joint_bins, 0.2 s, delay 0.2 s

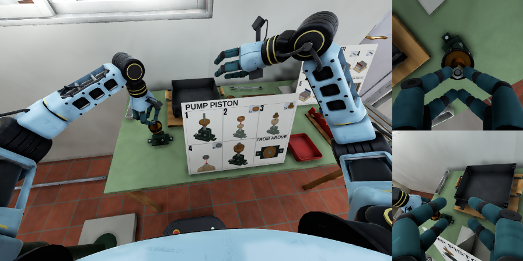R joints 52 47 -24 117 -106 78 -52, 534 -138 1142, 58 58 -58, 37 -82 -44, 30, tips 19 -23 131, 19 23 131, -19 23 131, -19 -23 131. L joints 78 33 -73 86 79 -99 15, 523 144 948, 0 0 -100, -81 59 0, 12, tips 19 14 130, 19 -14 130, -19 -7 128, -19 6 128. Torso joints 681. Base. Camera 126 -8 1374, 60 -6 -80, -10 -99 0

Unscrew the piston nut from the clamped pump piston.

128 128 128 128 128 128 128 70 128 128 128 128 128 128 128 128 128 128 128 128 122 129 135 136 124 123 216 0 128 128 128 128 128 128 128 128 128 128 128 128 128 128 128 128
